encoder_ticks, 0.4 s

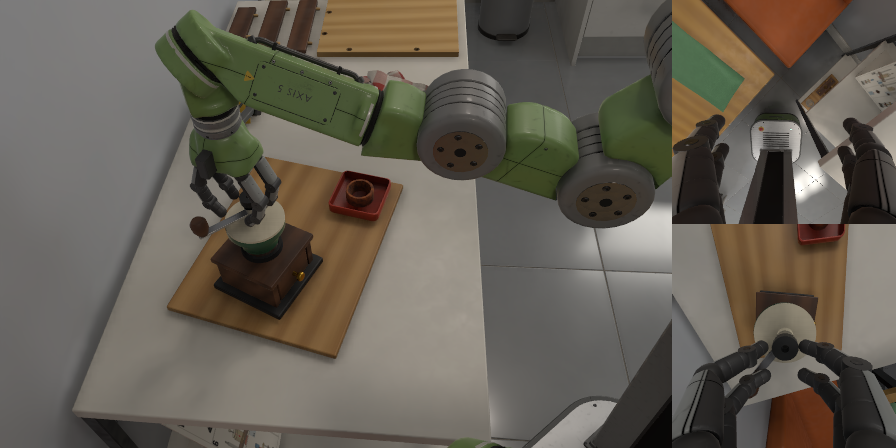R joints 47 23 74 15 122 145 -44, 441 -585 206, 0 0 -100, -48 87 0, 33, tips 19 -24 146, 18 25 146, -18 24 146, -18 -24 146. L joints -30 9 74 26 126 141 -114, 512 -57 146, 0 0 -100, 0 -100 0, 126, tips 18 74 147, 18 -74 147, -18 -74 147, -18 74 147. Torso joints 755. Base. Camera 644 -6 832, -35 -56 -76, -80 59 -7
2582,2307,2887,2220,3436,3698,1549,33,19,-24,146,18,25,146,-18,24,146,-18,-24,146,1702,2154,2891,2344,3477,3649,751,126,18,74,147,18,-74,147,-18,-74,147,-18,74,147,755,0,0,2048

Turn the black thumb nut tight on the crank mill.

2589,2248,2960,2209,3434,3702,916,21,19,-17,146,18,20,146,-18,18,146,-18,-18,146,1702,2157,2879,2358,3469,3659,745,126,18,74,147,18,-74,147,-18,-74,147,-18,74,147,755,0,0,2048
